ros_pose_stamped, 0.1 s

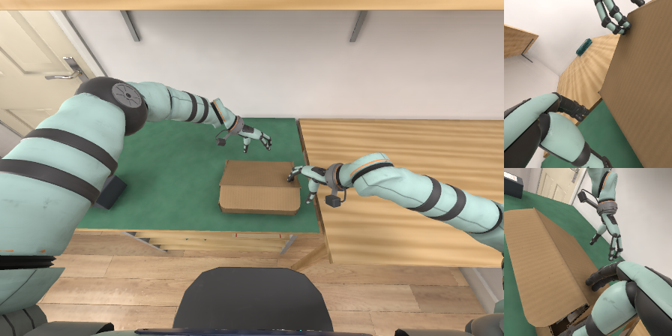R 383 -135 153, -10 23 -97, 87 49 3, 70, tips 13 -2 105, 18 80 105, 3 81 105. L 579 -11 118, 2 -19 -98, -4 98 -19, 80, tips 13 7 104, 18 -85 106, 3 -85 105. Base. Camera 132 -1 592, 60 1 -80, 2 -100 0
right_pose: {position: {x: 0.3833, y: -0.1351, z: 0.1534}, orientation: {x: -0.501, y: -0.856, z: -0.074, w: 0.101}}
right_gripper: {position: 0.0701}
right_thumb: {thumb_x: 0.0129, thumb_y: -0.0024, thumb_z: 0.1047}
right_index: {index_x: 0.0176, index_y: 0.0799, index_z: 0.1052}
right_middle: {middle_x: 0.0033, middle_y: 0.0806, middle_z: 0.1047}
left_pose: {position: {x: 0.5791, y: -0.0113, z: 0.1179}, orientation: {x: -0.022, y: 0.995, z: -0.093, w: 0.009}}
left_gripper: {position: 0.0800}
left_thumb: {thumb_x: 0.0128, thumb_y: 0.0073, thumb_z: 0.1042}
left_index: {index_x: 0.0178, index_y: -0.0852, index_z: 0.1055}
left_middle: {middle_x: 0.0031, middle_y: -0.0852, middle_z: 0.1053}
base: {forward: 0.0000, left: 0.0000, turn_left: 0.000}

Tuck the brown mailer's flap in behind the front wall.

right_pose: {position: {x: 0.3849, y: -0.1128, z: 0.1540}, orientation: {x: -0.560, y: -0.815, z: -0.079, w: 0.126}}
right_gripper: {position: 0.0692}
right_thumb: {thumb_x: 0.0128, thumb_y: -0.0023, thumb_z: 0.1039}
right_index: {index_x: 0.0178, index_y: 0.0795, index_z: 0.1054}
right_middle: {middle_x: 0.0034, middle_y: 0.0803, middle_z: 0.1048}
left_pose: {position: {x: 0.5828, y: -0.0224, z: 0.1110}, orientation: {x: -0.021, y: 0.996, z: -0.088, w: 0.003}}
left_gripper: {position: 0.0795}
left_thumb: {thumb_x: 0.0135, thumb_y: 0.0074, thumb_z: 0.1048}
left_index: {index_x: 0.0178, index_y: -0.0851, index_z: 0.1054}
left_middle: {middle_x: 0.0031, middle_y: -0.0854, middle_z: 0.1053}
base: {forward: 0.0000, left: -0.0002, turn_left: 0.000}
